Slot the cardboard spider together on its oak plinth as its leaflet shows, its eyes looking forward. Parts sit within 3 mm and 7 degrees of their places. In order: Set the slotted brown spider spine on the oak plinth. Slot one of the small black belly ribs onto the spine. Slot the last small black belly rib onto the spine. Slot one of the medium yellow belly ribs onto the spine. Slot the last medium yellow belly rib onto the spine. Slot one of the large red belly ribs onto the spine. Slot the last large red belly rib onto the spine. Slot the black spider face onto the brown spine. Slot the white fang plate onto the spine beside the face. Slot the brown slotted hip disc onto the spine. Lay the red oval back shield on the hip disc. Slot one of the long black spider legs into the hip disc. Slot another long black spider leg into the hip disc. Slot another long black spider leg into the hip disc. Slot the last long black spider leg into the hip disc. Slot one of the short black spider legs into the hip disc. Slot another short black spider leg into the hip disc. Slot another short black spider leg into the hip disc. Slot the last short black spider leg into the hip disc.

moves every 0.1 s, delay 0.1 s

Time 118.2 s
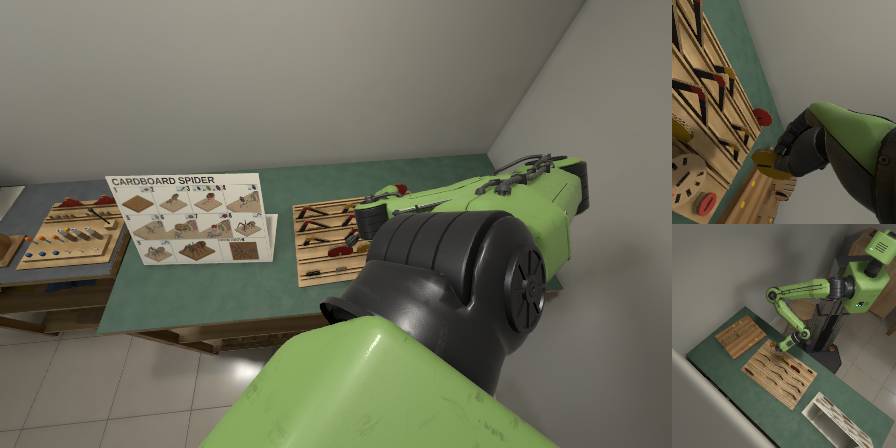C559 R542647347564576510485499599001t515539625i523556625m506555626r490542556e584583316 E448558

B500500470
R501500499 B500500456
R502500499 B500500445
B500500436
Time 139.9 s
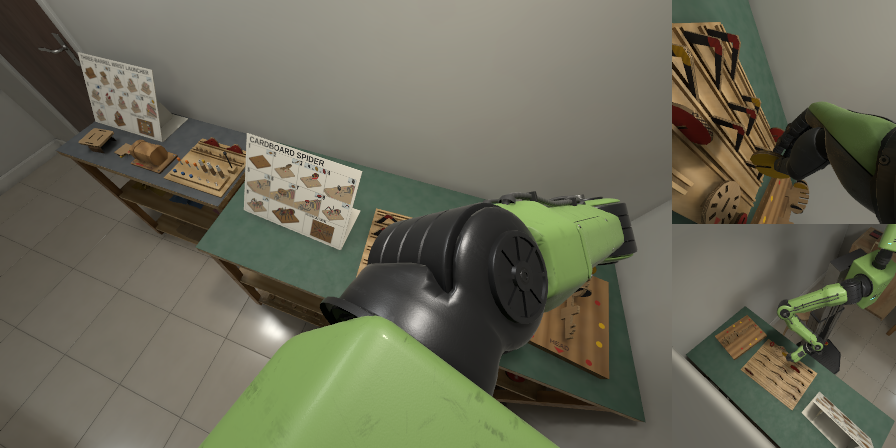C559 R572667326562576481530499595002t515538624i524554625m506555625r490543556e593587298 E448558

R500489500e499488498
hold
hold
hold
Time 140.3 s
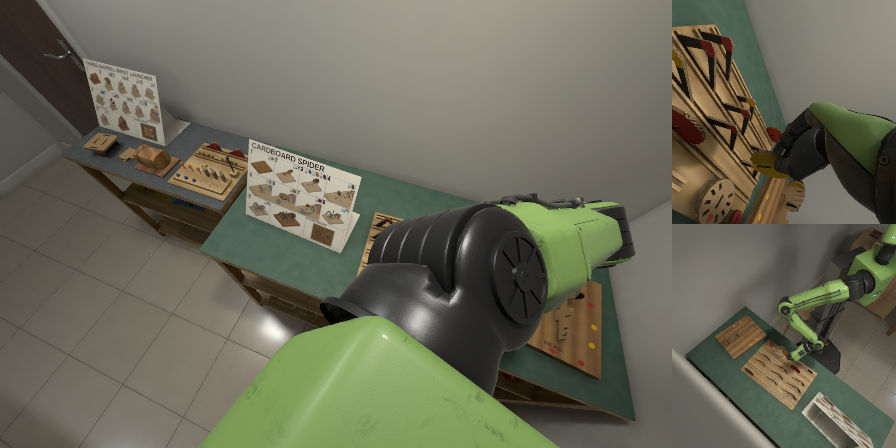C558 R572669326561577480531500595002t515538624i524554625m506555625r490543556e593587297 E448558

B500500497
B500500488
B500500476
R501500499 B500500465
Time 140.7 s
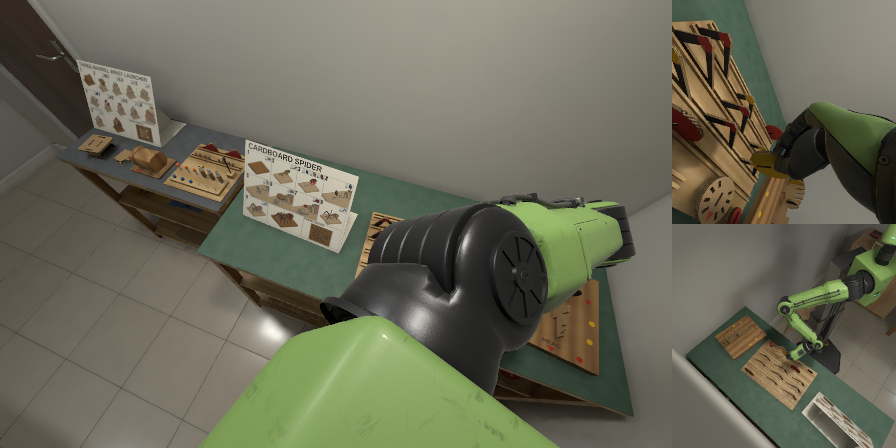C559 R572668326561577480531500595002t515538624i524554625m506555625r490543556e593587298 E448558

R502500499 B500500455
B500500446
R501500499 B500500438
B500500432
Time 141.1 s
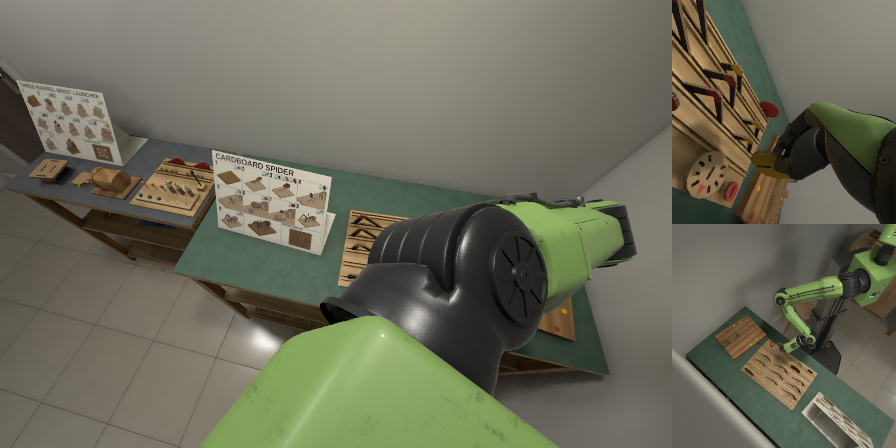C559 R572669326561577480531500595001t515538624i524554625m506555625r490543556e591587299 E448558

B500500426
B500500423
B500500421
B500500421
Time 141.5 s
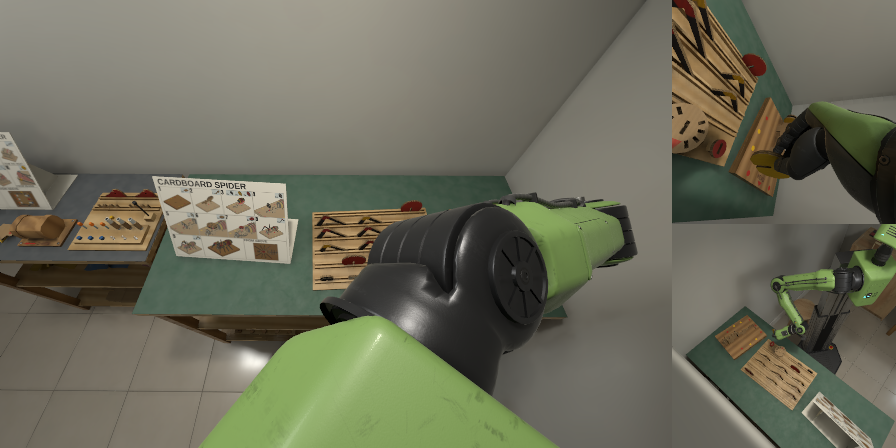C559 R572669326561577480531500595001t515538624i524554625m506555625r490543556e591587299 E448558

B500500422
B500500426
B500500430
B500500436
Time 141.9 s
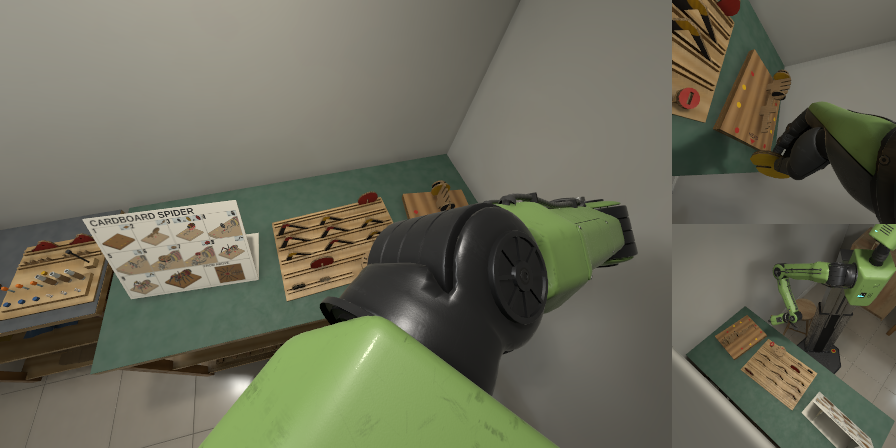C559 R572669326561577480531500595001t515538624i524554625m506555625r490543556e591587299 E448558

B500500444
B500500453
B500500462
B500500473
